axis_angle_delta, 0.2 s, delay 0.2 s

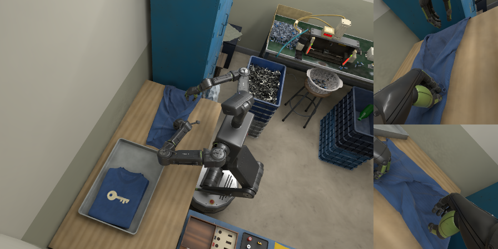R 416 -272 902, 0 0 -100, 95 31 0, 26, tips 15 26 124, 21 67 126, 4 68 126, -13 68 121, -28 70 109. L 387 -37 827, 1 0 -100, -74 67 0, 0, tips 15 -37 126, 21 -54 126, 4 -49 127, -13 -47 122, -28 -49 109. Base. Camera 50 928 2490, 16 -52 -84, -90 -42 9

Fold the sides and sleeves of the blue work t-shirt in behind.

right position: 0.0 0.0 0.0; gripper: 2.6; thumb: 0.0 0.0 0.0; index: 0.0 0.0 0.0; middle: 0.0 0.0 0.0; ring: 0.0 0.0 0.0; little: 0.0 0.0 0.0
left position: -0.2 0.1 0.0; thumb: 0.2 -2.5 -1.0; index: -0.1 1.3 -0.5; middle: 0.1 0.8 -0.5; ring: 0.0 -0.1 0.0; little: 0.0 0.0 0.0
base: 0.0 0.0 0.0
